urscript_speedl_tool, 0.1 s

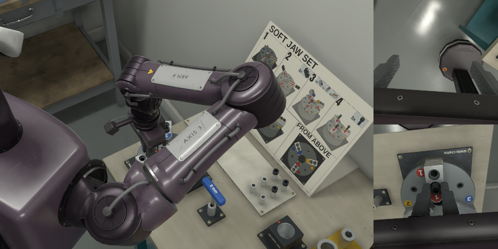R -88 972 700, 0 100 0, -53 0 85, 15. L -379 759 1022, 0 100 0, 86 0 -51, 110. Base. Camera 1973, 1 78 63, 100 -1 0

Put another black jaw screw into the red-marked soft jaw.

speedl(in_tool([0.000, 0.001, 0.017, 0.00, 0.00, 0.00]), a=5) # right
rq_move(255) # right
speedl(in_tool([0.000, 0.000, 0.000, 0.00, 0.00, 0.00]), a=5) # left
rq_move(0) # left
set_base([0.000, 0.000, 0.00])
